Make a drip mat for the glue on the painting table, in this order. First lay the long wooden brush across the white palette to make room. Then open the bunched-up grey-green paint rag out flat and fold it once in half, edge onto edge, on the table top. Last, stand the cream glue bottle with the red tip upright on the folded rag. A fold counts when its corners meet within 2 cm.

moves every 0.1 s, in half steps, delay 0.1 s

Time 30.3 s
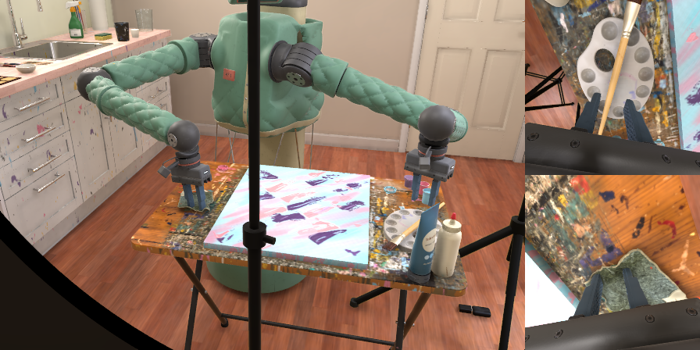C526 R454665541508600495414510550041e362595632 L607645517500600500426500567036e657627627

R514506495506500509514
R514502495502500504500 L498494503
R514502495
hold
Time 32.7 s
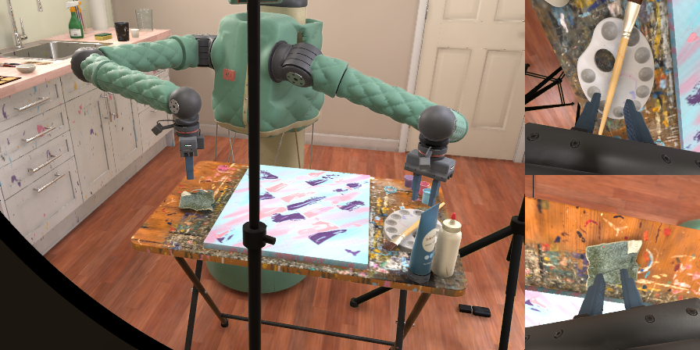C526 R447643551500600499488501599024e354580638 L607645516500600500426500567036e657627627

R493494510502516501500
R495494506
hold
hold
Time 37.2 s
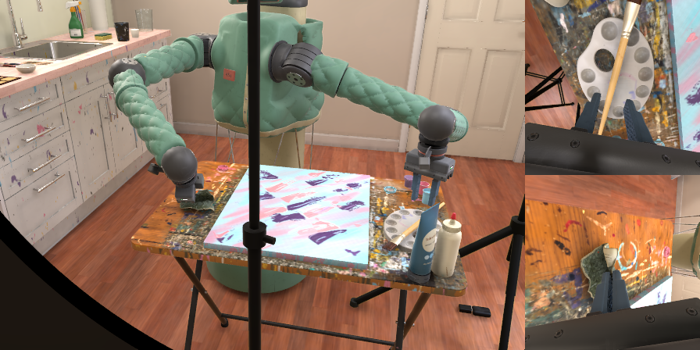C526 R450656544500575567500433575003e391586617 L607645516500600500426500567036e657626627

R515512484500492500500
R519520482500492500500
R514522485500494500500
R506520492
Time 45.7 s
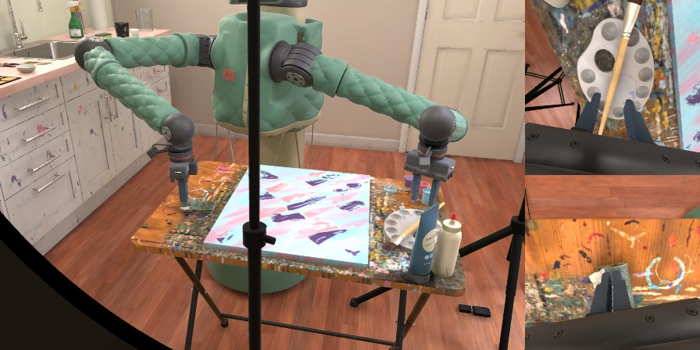C526 R444663544500600500499500600005e361572634 L607645516500600500426500567036e657626627

R500514507500504500500
R498504513500508500500
R496496515500510500500 L499496504
R496496515500510500500
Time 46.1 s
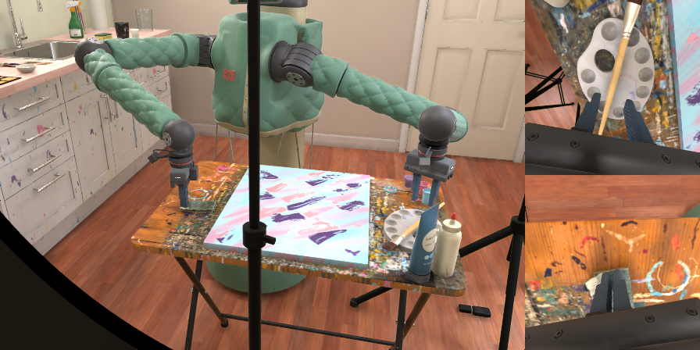C526 R443665546500600500504500600005e360572634 L607645516500600500426500567036e657626627

R497496510
R498494506
R499482502
R502464501
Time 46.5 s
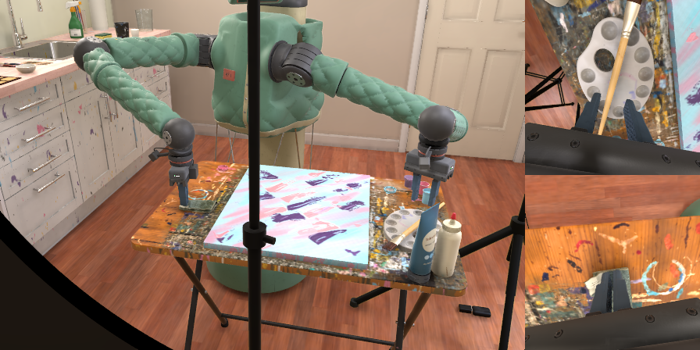C526 R443664547500600501506499600005e359571635 L607645517500600500426500567036e657626627

R506442499
R510428497
R513424492
R514430488
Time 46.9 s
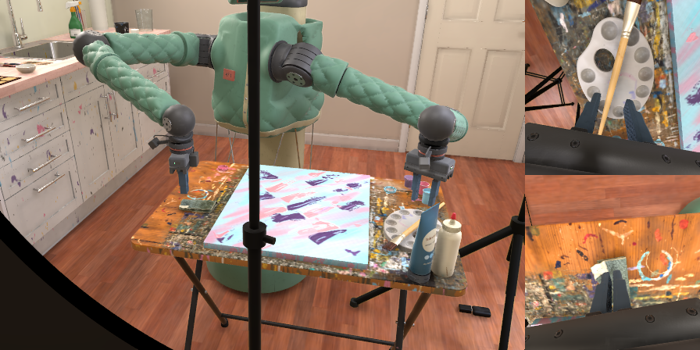C526 R445651545500600500506500600005e360565635 L607645517500600500426500567036e657626627

R513444490
R509462492
R505478496
hold
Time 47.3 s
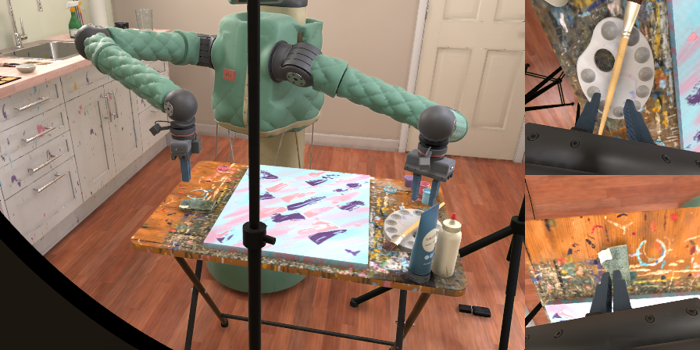C526 R447642543500600501506499600005e362562635 L607645516500600500426500567036e657626627

hold
R494516495e514512488
R486538485
R479562474
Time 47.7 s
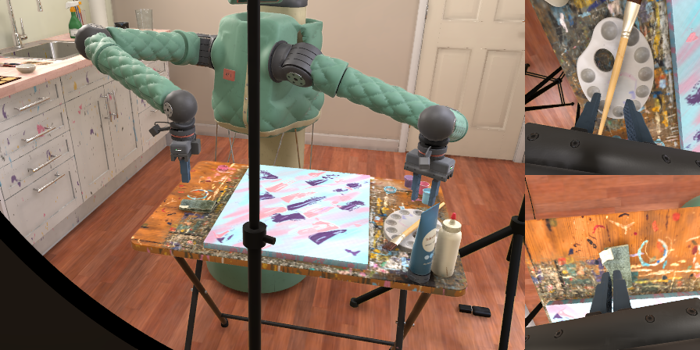C526 R446646542500600501506499600005e363563634 L607645517500600500426500567036e657626627

R474576468
R478572476497500500500
R487560488
R495544496
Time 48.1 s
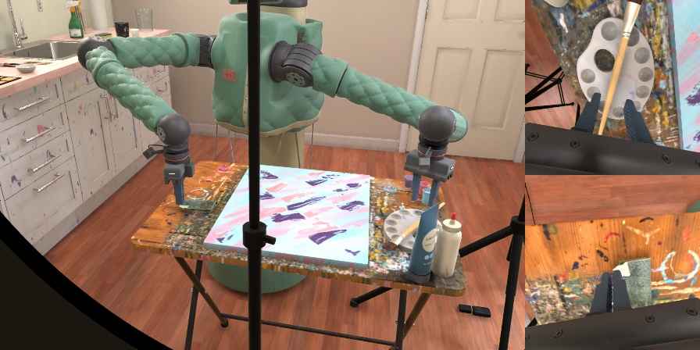C526 R442661536500600500506500600005e364572631 L607645516500600500426500567036e657626627

R498532499
R500518500500500500500
hold
hold
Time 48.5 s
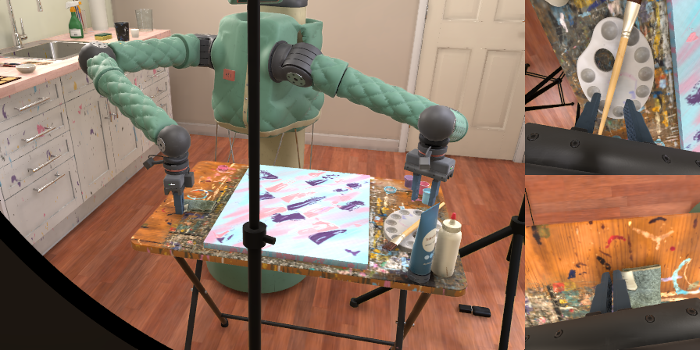C526 R442666536500600500506500600005e365575631 L607645517500600500426500567036e657626627

hold
R498476503 L499492494496502505539
R495452506 L501486486490504510500
R485430516 L501478478484508518500
R473424530 L500472473480510523500
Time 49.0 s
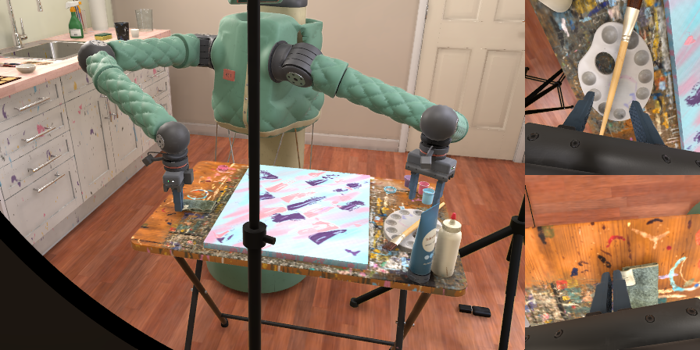C526 R441660536500600500506500600005e363571633 L608644514495600496427499569074e657629628

R454428541e463460532 L500470467478510526500
R444436551e456462539 L502470461477510528500
R440442553 L503472460475510526500
R440444553 L502472457475510526500
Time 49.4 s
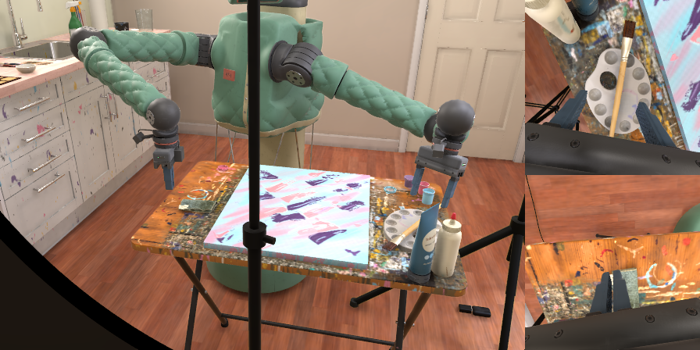C526 R432646545500600500506500600005e352562642 L608639507476595482433497574075e655635629

R439442554 L503474452477510528500
R441444556 L507476448477510528500
R439444554 L508478439475510526500
R440444553e462472551 L512482431475510526500
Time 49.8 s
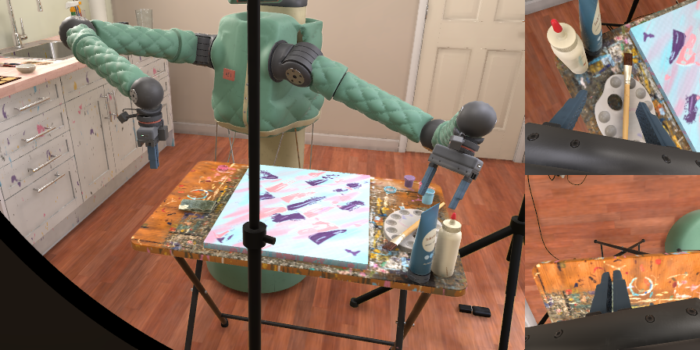C526 R419635556500600499506501600005e340556655 L609634496456584469440497580075e651640626

R439442554 L513490420479510524500
R443444552 L516498415483508520500e486478449
R452456544 L514504431489504512500
R466466532 L512508454
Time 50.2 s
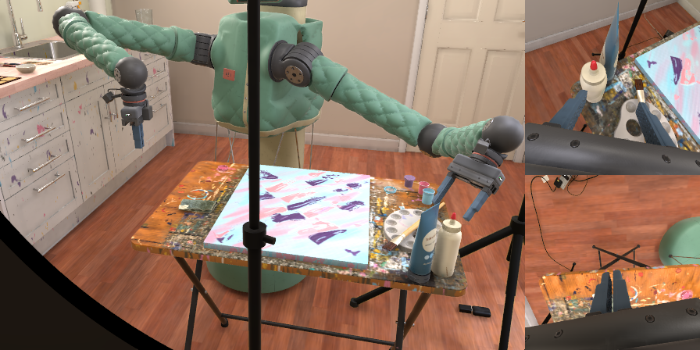C526 R407624566500600499506501600005e332550668 L612633479441572462445499584075e648638617

R481482518 L507504478
hold
L500496503
R500496503
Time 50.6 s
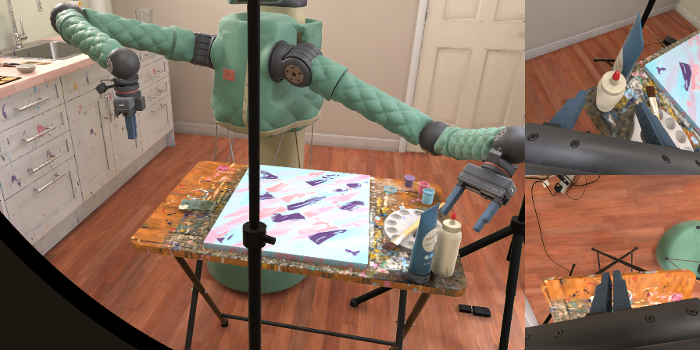C526 R404621569500600500506500600005e330549671 L613635474441571462445500584075e648636615

hold
hold
L499494504
R499496502 L501494506
hold
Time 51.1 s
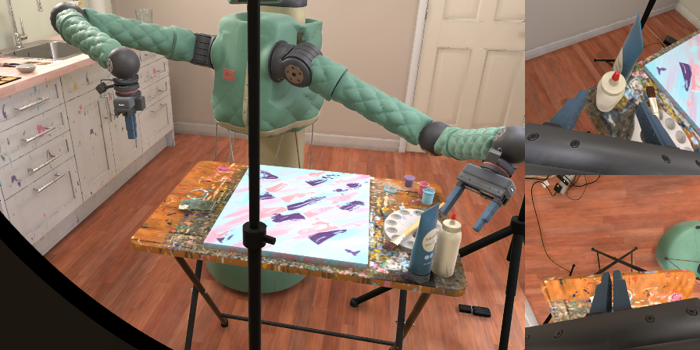C526 R404621569500600500506500600005e330549671 L613635475441571461445500584075e648636615

L499496504
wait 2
L492510494
L485522484
R500498503 L478530479
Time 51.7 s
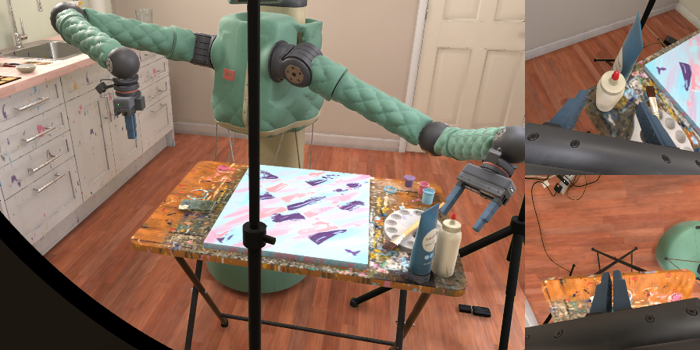C526 R404621569500600500506500600005e330549671 L612637474441571462445500584075e648636615

L477528478
L478526483
L480522487
L482518491
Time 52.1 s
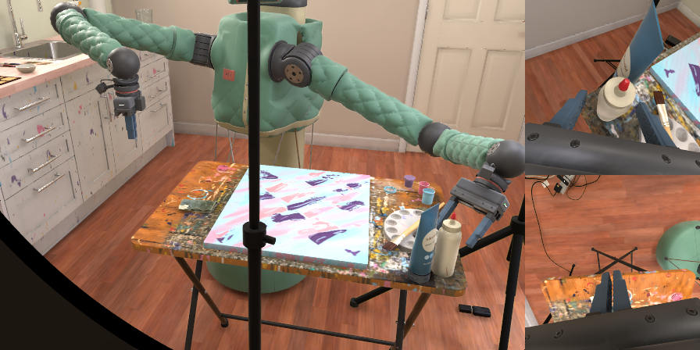C526 R404621569500600500506500600005e330549671 L608643469441571462445499584075e646636612

L483516492
L488510496
L494500501
hold
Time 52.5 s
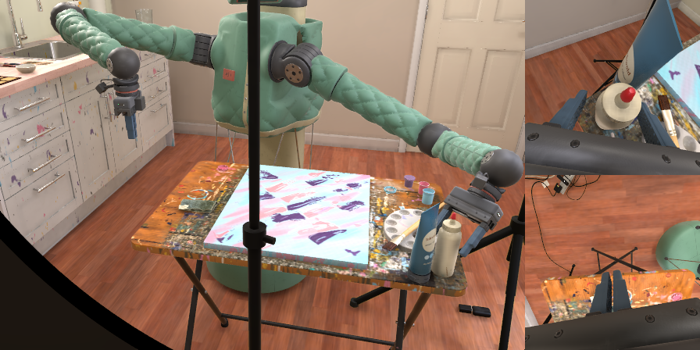C526 R404621569500600500506500600005e330549671 L605647467441571462445500584075e646636611

L499494504497500500494
Le501492496
L500496503500500500494
L500496503500500500494
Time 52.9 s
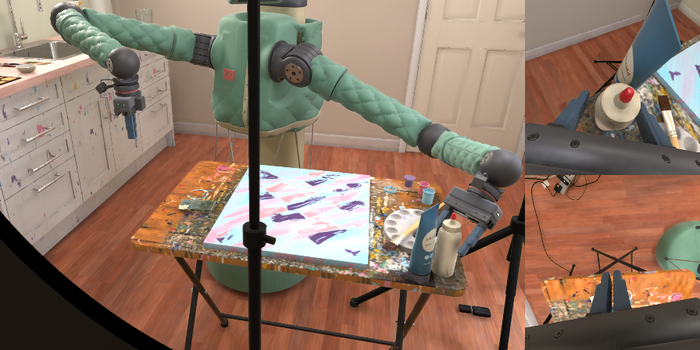C526 R404621569500600500506500600005e330549671 L605646467441570461445500584068e646636612

hold
L498496503500500500494
hold
L499496504500500500494
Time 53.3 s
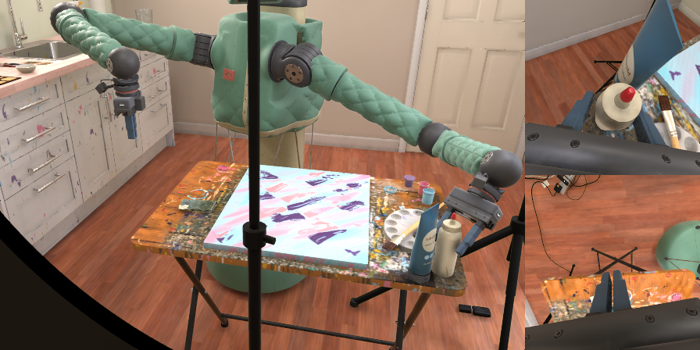C526 R404621569500600500506500600005e330549671 L605646467441570461445500584057e646636612

hold
L500496503500500500494
hold
hold
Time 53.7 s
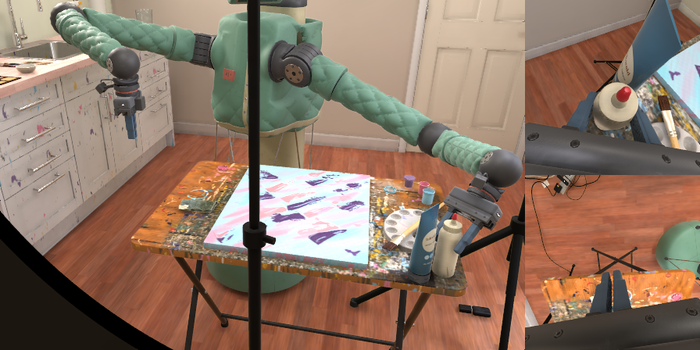C526 R404621569500600500506500600005e330549671 L605646467441570461445500584049e646636612

hold
L498496503500500500494
hold
hold
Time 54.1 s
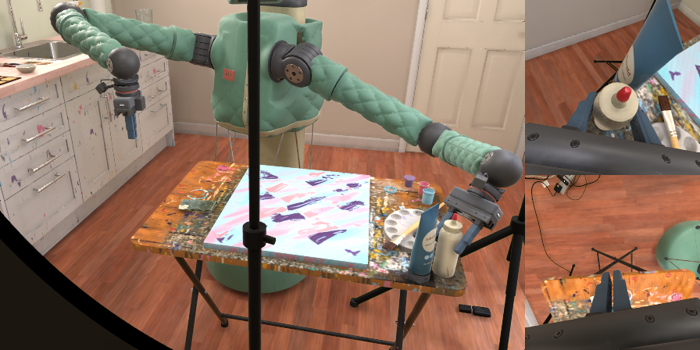C526 R404621569500600500506500600005e330549671 L605646467441570461445500584049e646636612

hold
hold
hold
L499496502
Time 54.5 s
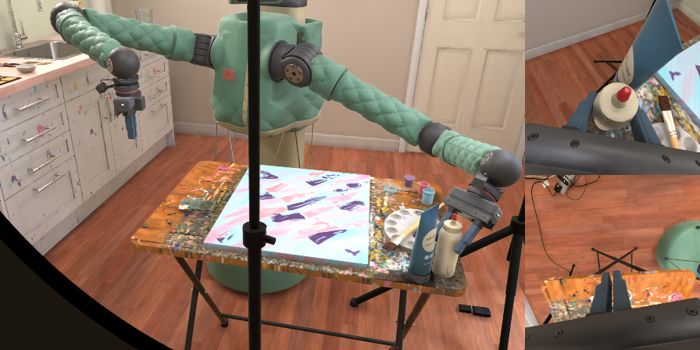C526 R404621569500600500506500600005e330549671 L605646467441571461445500584049e646636612

hold
hold
hold
L505480506
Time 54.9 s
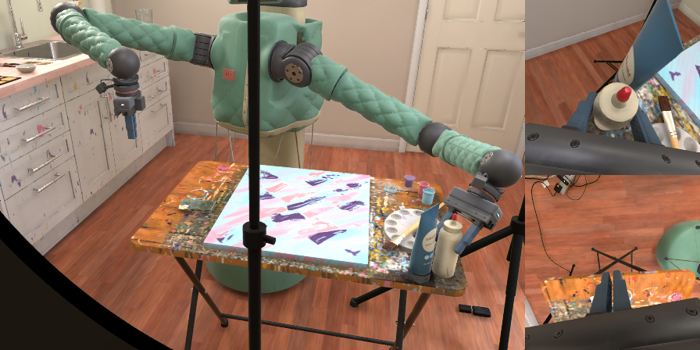C526 R404621569500600500506500600005e330549671 L605646467441571461445500584049e646636612

L513462512
L525446524
L529442534
L508442546
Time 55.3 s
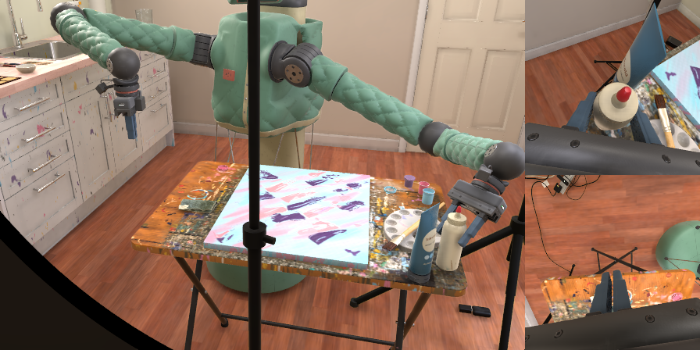C526 R404621569500600500506500600005e330549671 L609640470441571461445500583049e647636613

L475446556
L434460558e504514521
L406476555500500500500e502514517
L392484551e500512513
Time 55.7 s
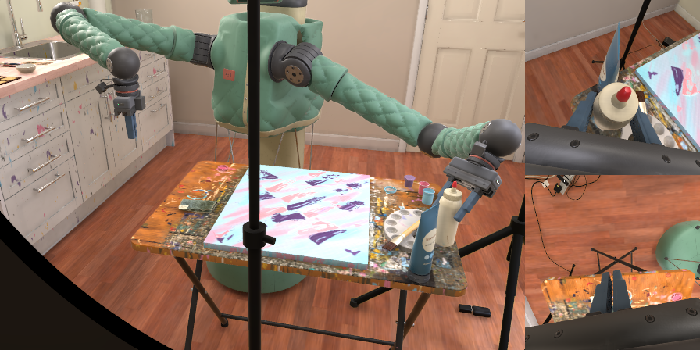C526 R404621569500600500506500600005e330549671 L601631480441571461445500583049e648640619

L388486549500498500500e498512506
L390490547e499508504
L390492547499498502500e500504503
L388494546499496502500
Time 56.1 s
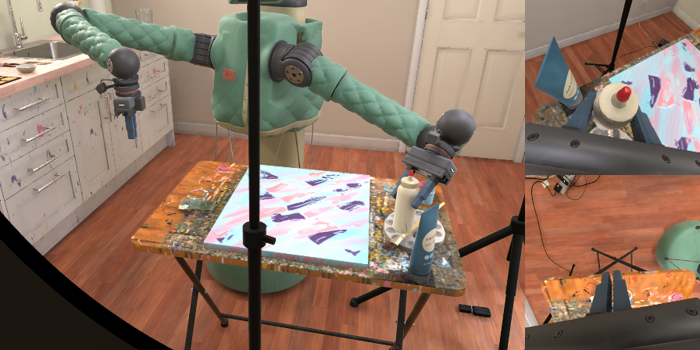C526 R404621569500600500506500600005e330549671 L579629490442571460443500582049e648642621

L389494544500496500500
L389494544500496500500
L390496543502496501500e500480480
L390498543500496503500e501472476
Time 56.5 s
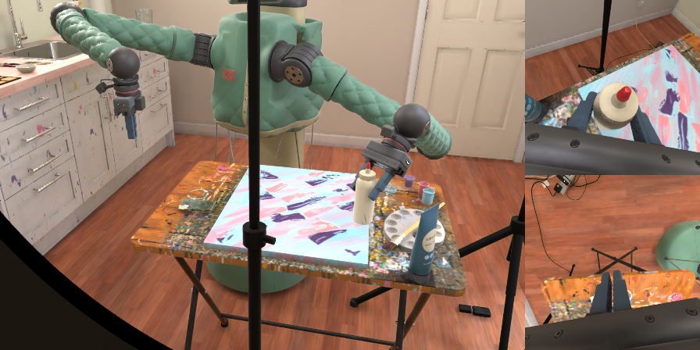C526 R404621569500600500506500600005e330549671 L556629499444571458441501580049e648641619

L389498544499496502500
L389496544500496500500
L389496544500496500500
L389494544500496500500
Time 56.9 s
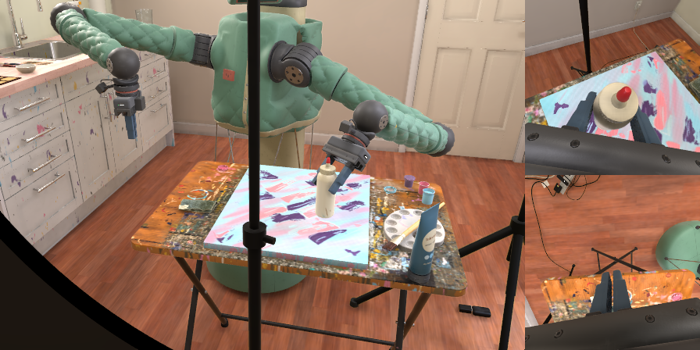C526 R404621569500600500506500600005e330549671 L533630507445571456438500578049e648634613

L392496544500496500500e496414442
L396496542500496500500
L400496540500496500500
L419494532
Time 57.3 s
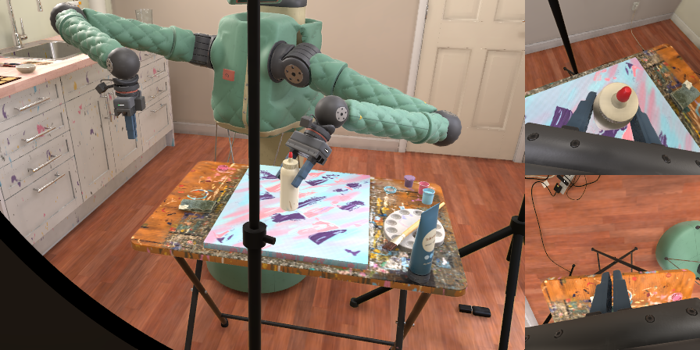C526 R404621569500600500506500600005e330549671 L511630516446571454435500576049e646615601

L442494524499498502500
L458496519
L462496517500498500500
L462494517
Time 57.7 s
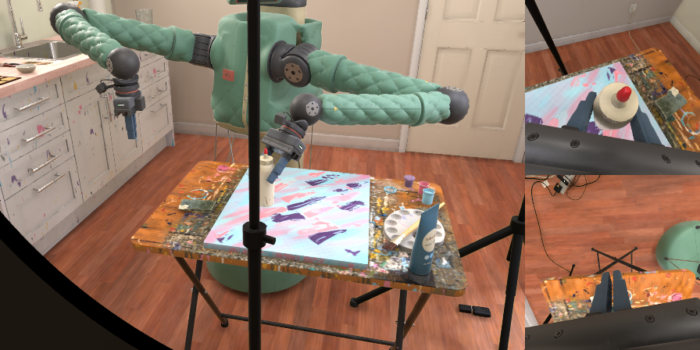C526 R404621569500600500506500600005e330549671 L499630520447570453434500575049e644591593

L453492522500498500500e450322457
L441496528500498500500e430346450
L429496532500498500500e412364441
L418498533500496500500e399388434
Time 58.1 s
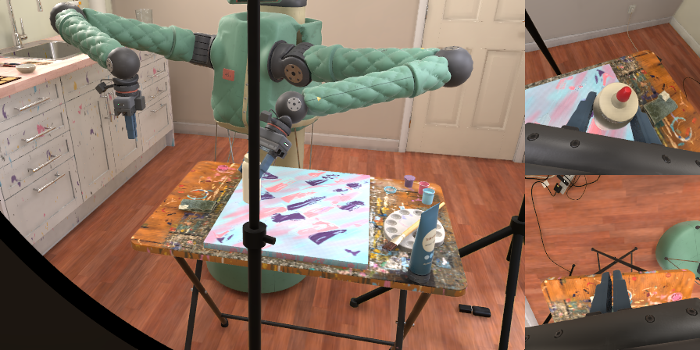C526 R404621569500600500506500600005e330549671 L488630524448571452433500574049e632560584

L404498538500496500500e384402428
L395502544500496500500e371418426
L392506547e367440428
L395512546499498502500
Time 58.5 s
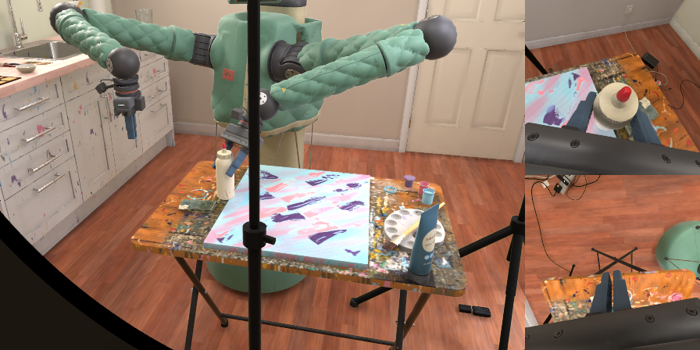C526 R404621569500600500506500600005e330549671 L468631532449571451430500572049e608543571

L401516546
L421520538
L440516530500500500500
L466508519
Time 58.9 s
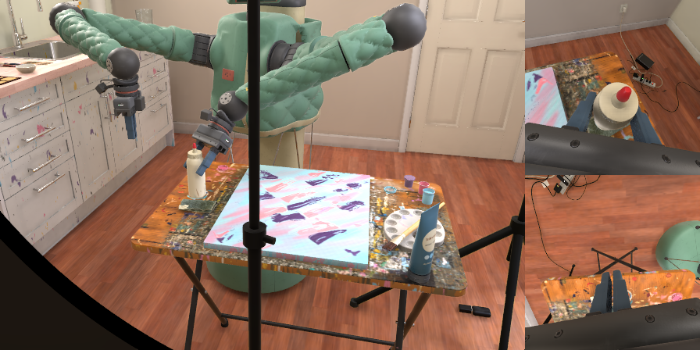C526 R404621569500600500506500600005e330549671 L448636540450570450430500571049e587538561

hold
hold
hold
hold
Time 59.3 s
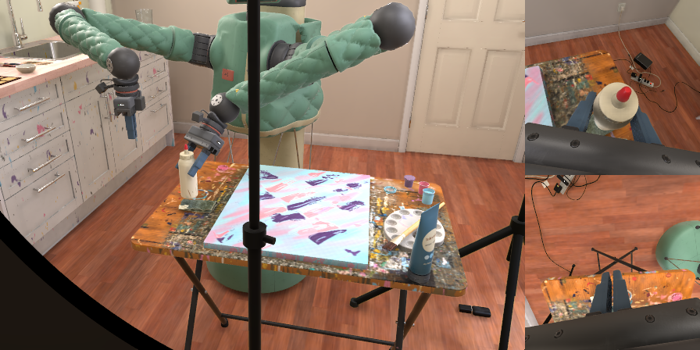C526 R404621569500600500506500600005e330548671 L446636542449571450430500571049e585538560

hold
hold
L502496501
R500496503
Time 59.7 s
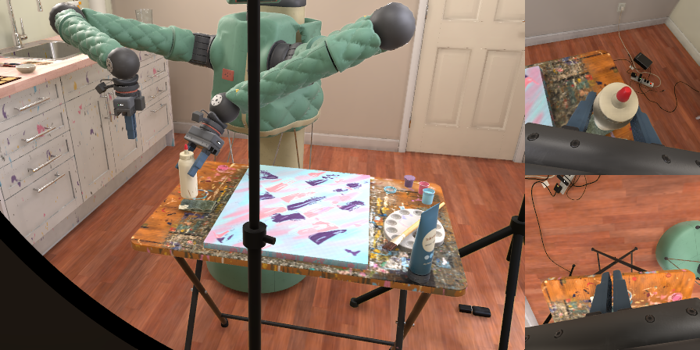C526 R404621569500600500506500600005e330549671 L446636542450571450430500571049e585538560

L502496501
hold
hold
L499510502
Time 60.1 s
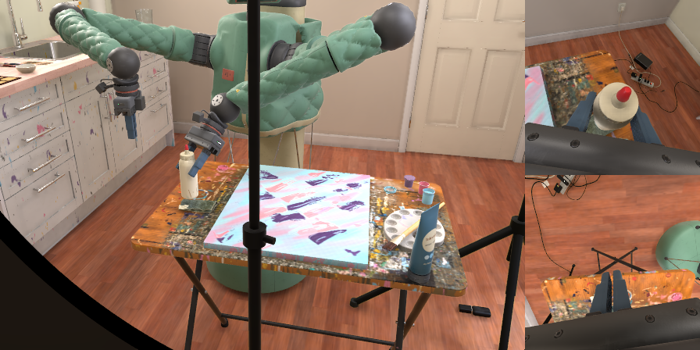C526 R404621569500600500506500600005e330548671 L446636541450571450430500571049e585538560

L500522500
L500528500
L500522503
L499514504
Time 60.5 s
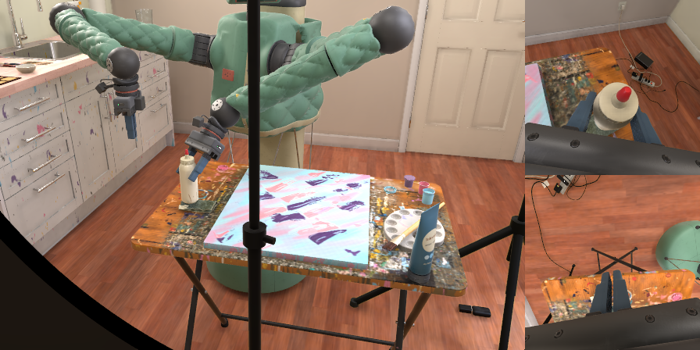C526 R404621569500600500506500600005e330548671 L446641541450571450430500571049e583541558

L500510507500504500500
L500504510500508500500
L499502512500510500500
L499500512500508500500
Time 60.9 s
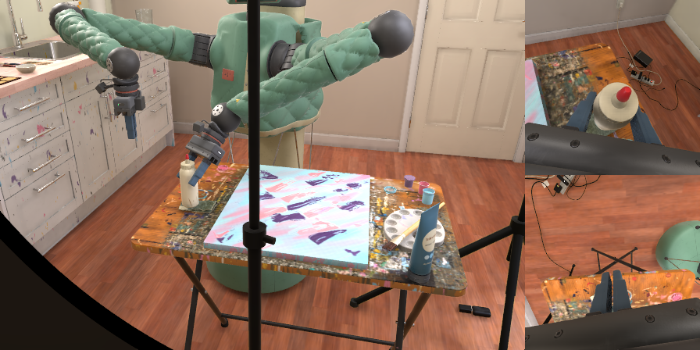C526 R404621569500600500506500600005e330548671 L446644542448571452432500574049e584543558

L499500512500508500500
L498498509500506500500
hold
hold
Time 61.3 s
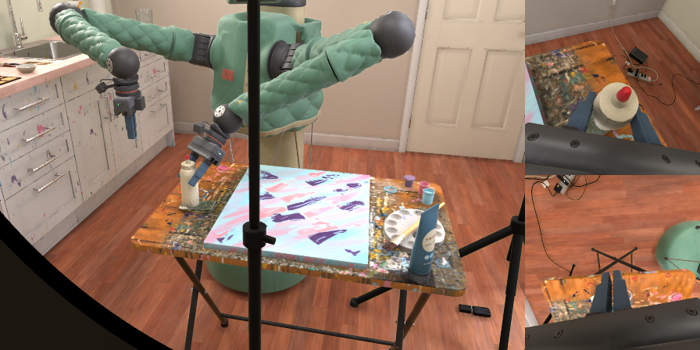C526 R404621569500600500506500600005e330548671 L445645543446571455436500577049e585543558

hold
L502500501
L500504500
hold
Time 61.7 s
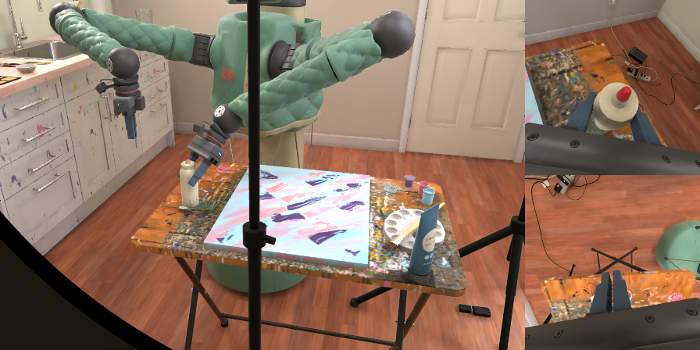C526 R404621569500600500506500600005e330548671 L446645543446571455436500577049e585543558

hold
L500498503
hold
L500498503500500500526
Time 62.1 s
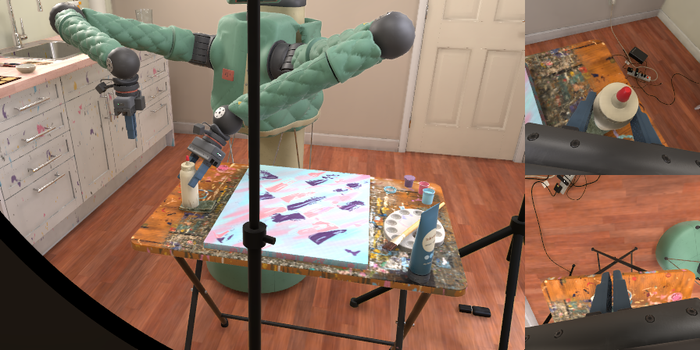C526 R404621569500600500506500600005e330548671 L446645543446571455436500577049e585543558

hold
L499498502
hold
hold
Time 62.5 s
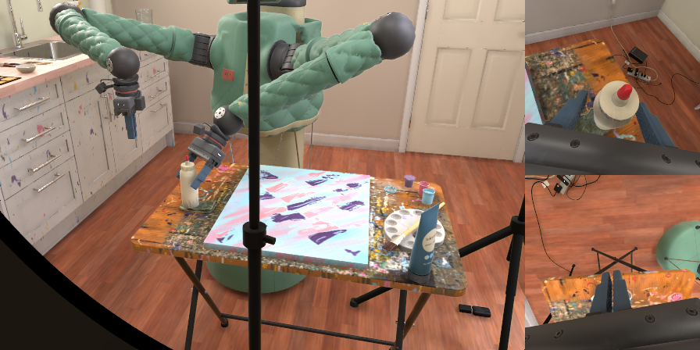C526 R404621569500600500506500600005e330549671 L445646543446571455436500577075e584543558

hold
hold
hold
L502494504
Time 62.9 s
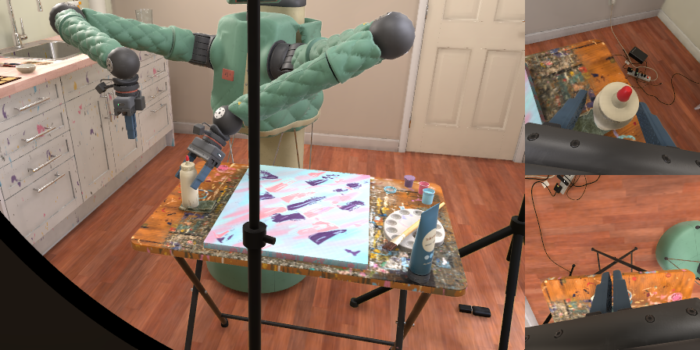C526 R404621569500600500506500600005e330548671 L445646543446571455436500577075e584543558

L515478516
L530460527
L538446533
L536446535
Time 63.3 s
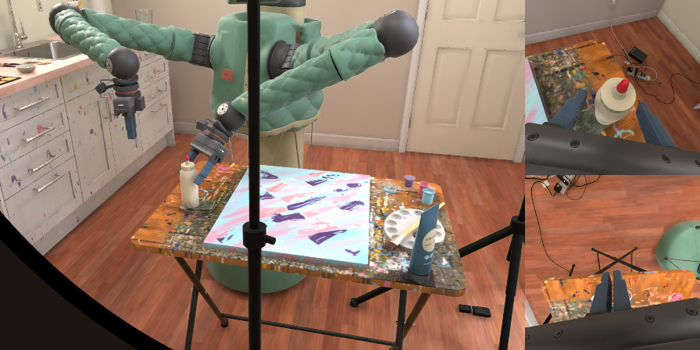C526 R404621569500600500506500600005e330548671 L450641546445571455436500577075e592541562

L535442534
L534438531
L531430528
L526430525e539482534
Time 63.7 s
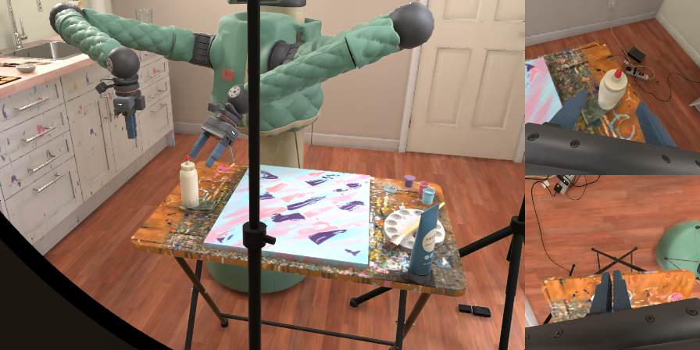C526 R404621569500600500506500600005e330549671 L457629553445571455436500577075e603536570

L518444519
L512460511
L505478506
hold
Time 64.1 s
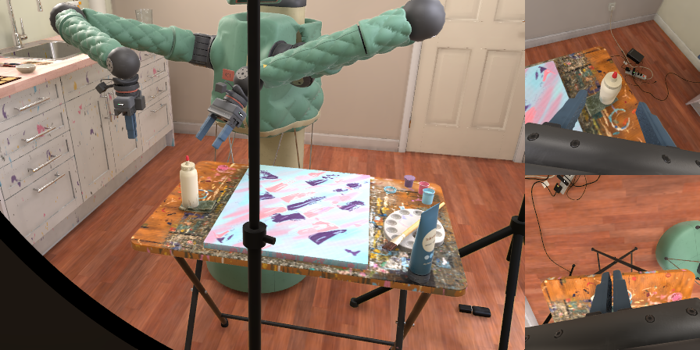C526 R404621569500600500506500600005e330549671 L461618556445571455436500577075e608534575

hold
hold
hold
hold
L499496504
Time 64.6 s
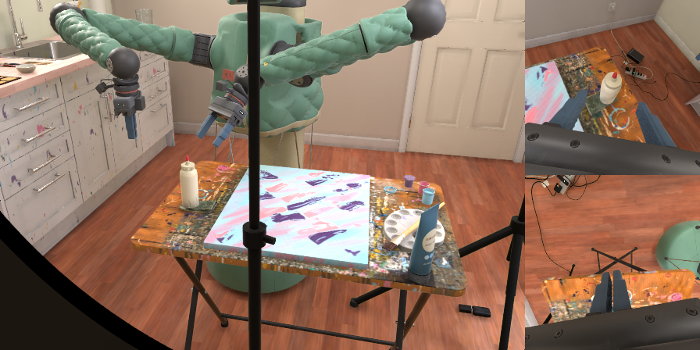C526 R404621569500600500506500600005e330549671 L461619556446571455436500577075e608534575

L498496506
hold
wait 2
R500498503500500500540
R500498503500500500540
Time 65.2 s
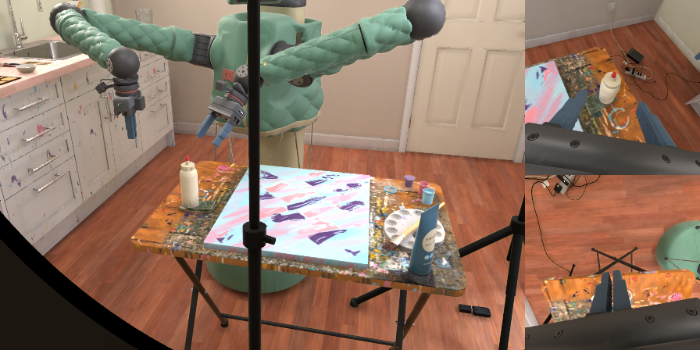C526 R404621569500600500506500600005e330549671 L461618556446571455436500577075e608534575

R500498503500500500540 L499496502
R499496502500500500540
R499496502500500500539
hold
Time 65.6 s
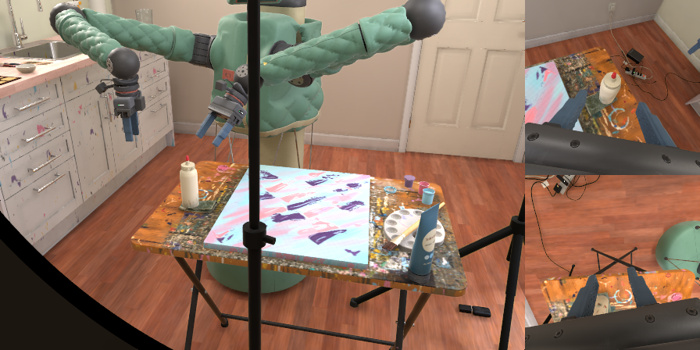C526 R404621569500600500506500600045e330549671 L460618556446571455436500577075e608534575

hold
hold
hold
hold
hold
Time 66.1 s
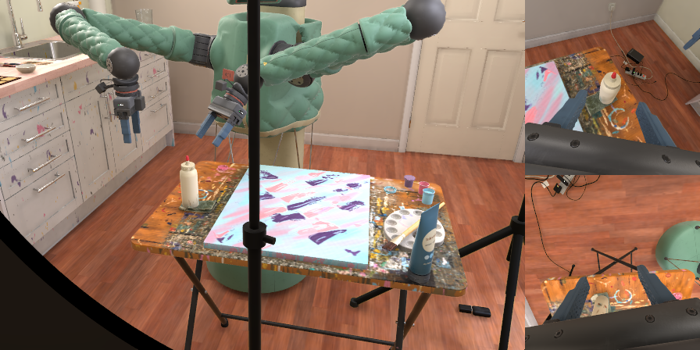C526 R404621569500600500506500600075e330549671 L460618556446571455436500577075e608534575

hold
hold
hold
hold
